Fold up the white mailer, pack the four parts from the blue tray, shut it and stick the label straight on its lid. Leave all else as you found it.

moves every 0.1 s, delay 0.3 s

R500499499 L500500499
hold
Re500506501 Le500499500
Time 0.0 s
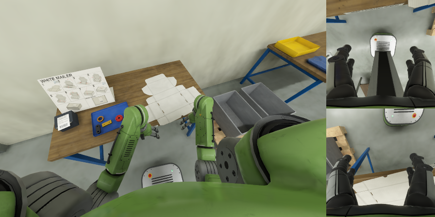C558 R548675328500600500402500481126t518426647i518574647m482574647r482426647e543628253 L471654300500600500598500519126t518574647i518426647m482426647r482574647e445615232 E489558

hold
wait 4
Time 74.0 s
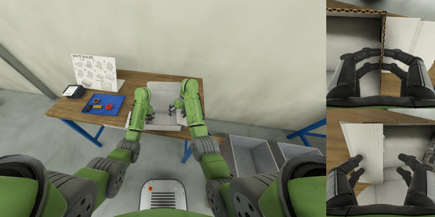C552 R523658361485599501401485504079t518452647i518547647m482548647r482451647e541617287 L469674362500600500400500503000t518509629i518495629m482493630r482507630e456633289 E500552

R484497500500500498500t500501500i500500501m500499500r500506500
R480498500500500496500t500497500i500505500m500504500r500501500
R479501499499500494500t500495500i500507500m500507500r500497500
R480505499499500492500t500489500i500513500m500513500r500489500
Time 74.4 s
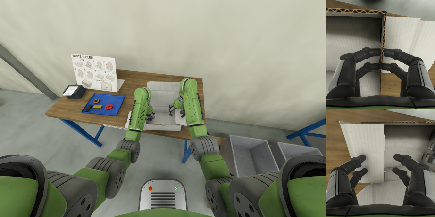C552 R521657362486599501401485504060t518460647i518537646m482537647r482459646e540617287 L468674362500600500400500503000t518509629i518495629m482493630r482507630e456633289 E500552

R482509498500500492500t500496500i500506500m500506500r500495500
R485512498500500494500t500494500i500508500m500508500r500493501
R488515497499500497500t500499500i500503500m500503500r500500501 L501501499
R489517497t500496500i500508500m500508500r500497501 L501502499
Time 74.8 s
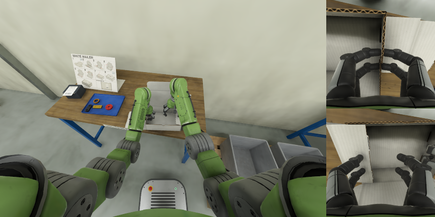C552 R513658362496600500400496504079t518452647i518547647m482547647r482450646e535615289 L469674362500600500400500503000t518509629i518495629m482493630r482507630e456633289 E500552

R491519497t500497501i500508500m500508500r500499502
Rr500503503
R499516497t500506502r500508504
Rt500510502r500512504
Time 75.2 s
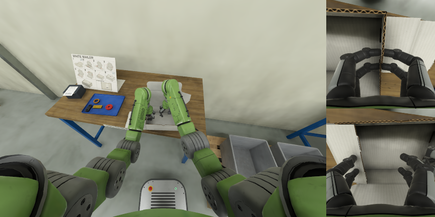C552 R508660363503600501400503505099t518438645i518553647m482553647r482435644e531615291 L469674363500600500400500503000t518509629i518495629m482493630r482507630e456633290 E500552

Rt500512503r500515504
R503512496t500514503i500495501m500496501r500512504
R504499497t500520503i500486501m500486501r500520504
R507484497t500527502i500474500m500474500r500531504
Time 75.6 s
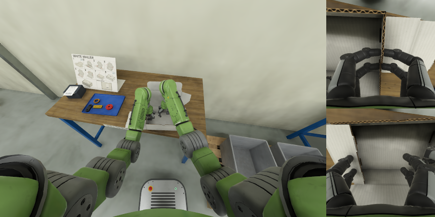C552 R507660363506600501400506505109t518432645i518558647m482558647r482431645e529615292 L469674363500600500400500503000t518509629i518495629m482493630r482507630e456633291 E500552

R510469497500500507500t500530500i500469497m500468497r500539501
R515461498501500506500t500524498i500471495m500471495r500535497
R523468498500500505500t500524494i500470490m500470490r500534490e514477497 Le500500501
R530480498499500505500t500519494i500478491m500478491r500525490e517483497
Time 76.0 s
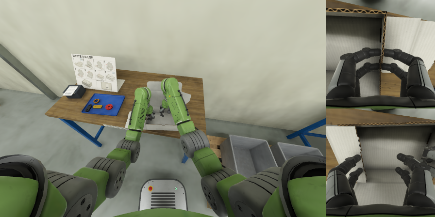C552 R509656362503600500400503504069t518454647i518539648m482539648r482452649e530613291 L469674363500600500400500503000t518509629i518495629m482493630r482507630e456633290 E500552

R534489498500500505500t500478502i500522496m500522496r500481495e518488495 Le500501500
R535492498500500505500t500476504i500526495m500526495r500476494e518491495
R535494498500500505500t500485496r500479494e518493495
R535495498500500506500
